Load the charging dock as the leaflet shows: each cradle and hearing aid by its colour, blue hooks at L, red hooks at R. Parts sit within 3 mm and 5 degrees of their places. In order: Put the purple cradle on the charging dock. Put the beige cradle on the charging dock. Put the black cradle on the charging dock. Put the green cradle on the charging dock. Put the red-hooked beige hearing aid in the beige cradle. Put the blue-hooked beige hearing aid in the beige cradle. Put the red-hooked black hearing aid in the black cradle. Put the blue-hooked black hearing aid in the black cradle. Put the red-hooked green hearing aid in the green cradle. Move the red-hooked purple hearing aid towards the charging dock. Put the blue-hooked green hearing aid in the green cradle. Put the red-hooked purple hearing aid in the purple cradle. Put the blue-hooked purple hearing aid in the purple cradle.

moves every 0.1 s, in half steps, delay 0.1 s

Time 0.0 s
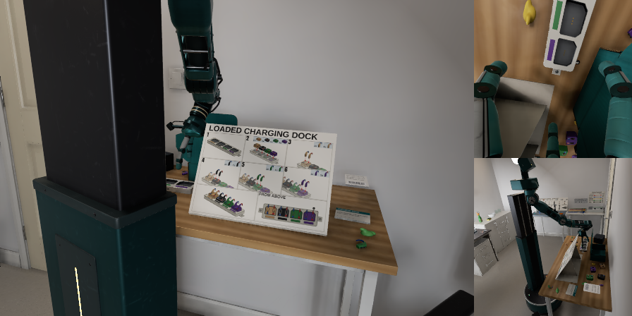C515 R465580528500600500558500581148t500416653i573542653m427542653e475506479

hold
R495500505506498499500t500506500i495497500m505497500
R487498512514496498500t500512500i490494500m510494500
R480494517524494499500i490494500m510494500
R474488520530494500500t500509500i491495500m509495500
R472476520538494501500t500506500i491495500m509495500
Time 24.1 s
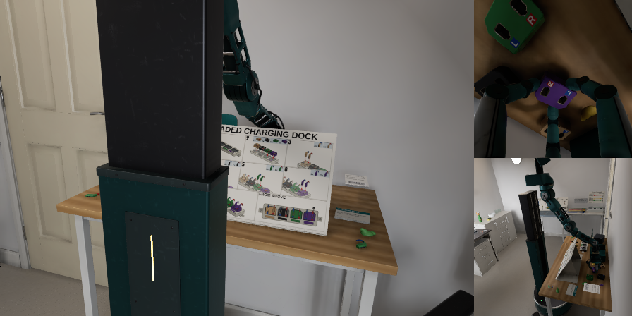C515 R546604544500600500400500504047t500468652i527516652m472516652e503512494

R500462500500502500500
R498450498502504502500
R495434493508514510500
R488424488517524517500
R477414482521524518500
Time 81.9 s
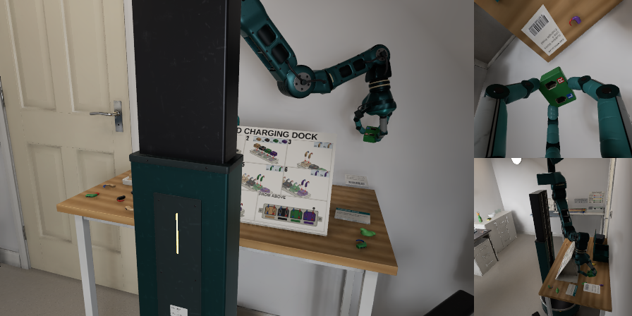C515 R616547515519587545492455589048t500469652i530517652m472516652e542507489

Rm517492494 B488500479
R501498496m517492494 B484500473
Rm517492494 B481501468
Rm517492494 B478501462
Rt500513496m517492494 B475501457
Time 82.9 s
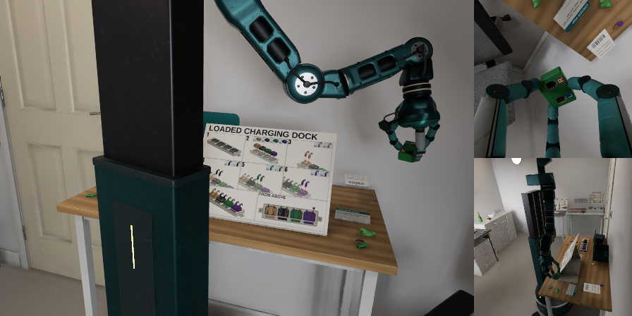C515 R616547451531587538518455587048t500469652i530517652m472516652e539507451

Rm517493494 B458503430
Rm517493494 B456503426
Rm517493494 B455503424
Rm517493494 B453504421
Rm517493494 B451504418
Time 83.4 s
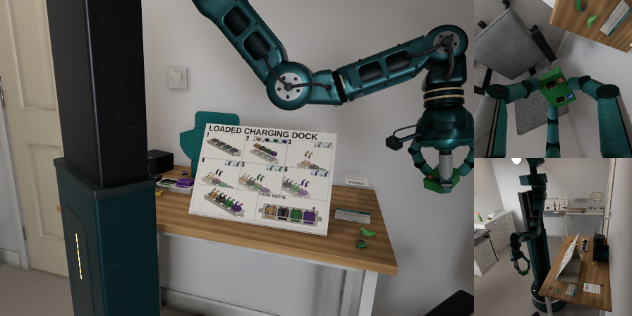C515 R600547395540587529541455579048t500469652i530517652m472516652e526507416

Rm517493494 B450504418
Rm517493494 B450504417
Rm517493494 B449504414
R498498501m517493494 B449505414
R498498501m517493494 B448505413
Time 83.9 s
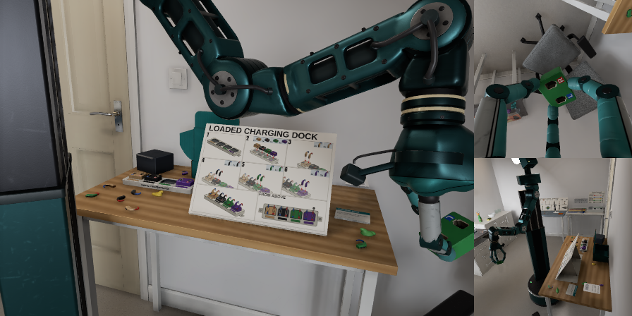C515 R563547337547587515564455563048t500469652i530517652m472516652e499507380

Rm517493494 B448505413
Rm517493494 B449505415
Rm517493494 B449505416
Rm517493494 B450505418
Rm517493494 B452504420
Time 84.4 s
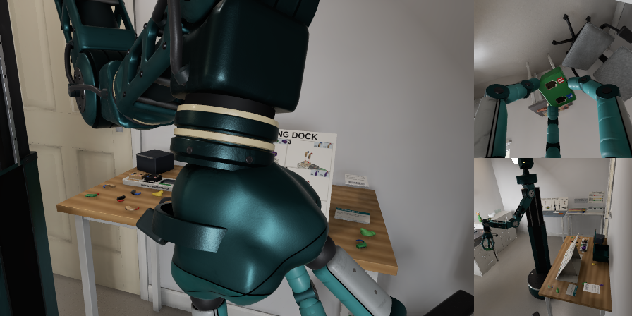C515 R508547292549587499580455539048t500469652i530517652m472516652e461507354

Rm517493494 B452504421
Rm517493494 B453504423
Rm517493494 B456504425
Rm517493494 B458504429
Rm517493494 B460503434
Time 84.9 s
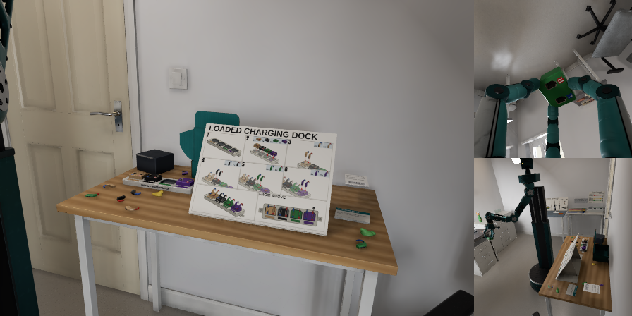C515 R454547270547587486588455516048t500469652i530517652m472516652e421507341

R503500503m517494494 B462503439
Rm517494494 B465503443
Ri482489493m517494494 B468503448
Rm517494494 B470502454
Rm518494494 B473502460
